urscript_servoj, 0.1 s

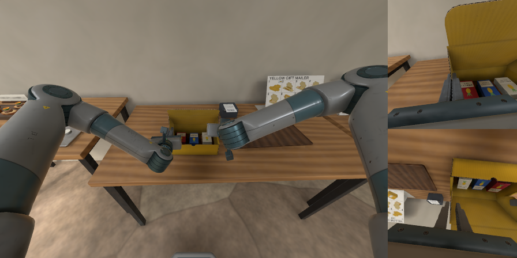R joints 106 30 -113 134 -145 89 116, 632 -117 171, 83 -2 -56, 4 100 3, 20. L joints 98 25 -128 129 6 -96 127, 668 121 123, 96 2 -28, 3 -100 3, 2. Torso joints 608. Base. Head 0 39. Camera 142 0 564, 77 0 -64, 0 -100 0
servoj([1.8423, 0.5250, -1.9748, 2.3454, -2.5279, 1.5541, 2.0252]) # right
rq_move(215) # right
servoj([1.7115, 0.4386, -2.2259, 2.2581, 0.1024, -1.6791, 2.2090]) # left
rq_move(250) # left
set_torso([0.608])
set_base([0.000, 0.000, 0.0000])
set_head([-0.0008, 0.6848])

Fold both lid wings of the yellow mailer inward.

servoj([1.9565, 0.5925, -1.9433, 2.3960, -2.3288, 1.4779, 1.8673]) # right
servoj([1.7114, 0.4416, -2.2256, 2.2564, 0.1072, -1.6701, 2.2089]) # left
rq_move(249) # left
set_base([0.000, 0.000, 0.0002])
set_head([-0.0024, 0.6858])
